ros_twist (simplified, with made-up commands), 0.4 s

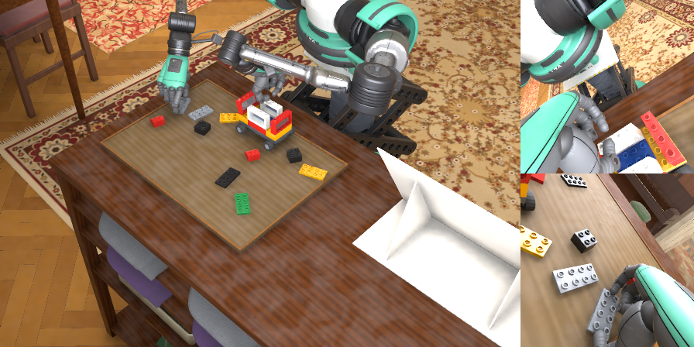R 541 -82 835, 1 0 -100, 73 68 1, 36, tips 15 12 111, 15 83 114, 6 44 74, -10 40 66, -21 39 60. L 396 134 929, 0 3 -100, 98 21 0, 3, tips 18 -33 106, 19 -60 107, 7 -43 71, -10 -41 61, -22 -40 56. Base. Camera 1163 1217 1969, -40 -59 -70, -82 57 -1

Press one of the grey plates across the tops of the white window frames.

right_twist: {linear: {x: 0.000, y: 0.001, z: -0.001}, angular: {x: 0.00, y: 0.00, z: 0.00}}
right_gripper: {position: 0.019}
right_thumb: {thumb_x: 0.002, thumb_y: 0.008, thumb_z: -0.003}
right_index: {index_x: 0.002, index_y: -0.012, index_z: -0.007}
right_middle: {middle_x: 0.000, middle_y: 0.000, middle_z: -0.012}
right_ring: {ring_x: 0.000, ring_y: 0.000, ring_z: -0.012}
right_little: {little_x: 0.001, little_y: 0.001, little_z: -0.009}
left_twist: {linear: {x: 0.000, y: 0.000, z: 0.008}, angular: {x: 0.00, y: 0.00, z: 0.00}}
left_gripper: {position: 0.004}
left_thumb: {thumb_x: 0.000, thumb_y: 0.000, thumb_z: 0.000}
left_index: {index_x: -0.002, index_y: -0.003, index_z: 0.002}
left_middle: {middle_x: 0.000, middle_y: 0.001, middle_z: 0.002}
left_ring: {ring_x: 0.000, ring_y: 0.001, ring_z: 0.007}
left_little: {little_x: -0.001, little_y: -0.001, little_z: 0.005}
cmd_vel: {linear: {x: 0.000, y: 0.000}, angular: {z: 0.000}}
